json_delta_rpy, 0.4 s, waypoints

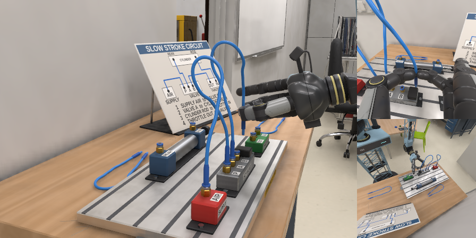R 576 306 147, 95 -13 -29, -15 -99 -2, 0, tips 0 -14 158, 30 103 173, 0 9 160, -30 95 176. Base. Camera 604 1073 319, 13 -96 -24, -99 -14 0

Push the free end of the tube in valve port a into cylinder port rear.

{"arm": {"position": {"x": 66.0, "y": -23.9, "z": 26.1}, "rotation": {"roll": 2.9, "pitch": 1.7, "yaw": 14.6}, "thumb": {"thumb_x": 0.0, "thumb_y": 14.2, "thumb_z": -8.7}, "index": {"index_x": 0.0, "index_y": 4.7, "index_z": -3.9}, "middle": {"middle_x": 0.0, "middle_y": -22.6, "middle_z": -14.8}, "ring": {"ring_x": 0.0, "ring_y": -0.3, "ring_z": 0.1}}, "base": {"forward": -0.1, "left": 0.0, "turn_left": 0.0}}
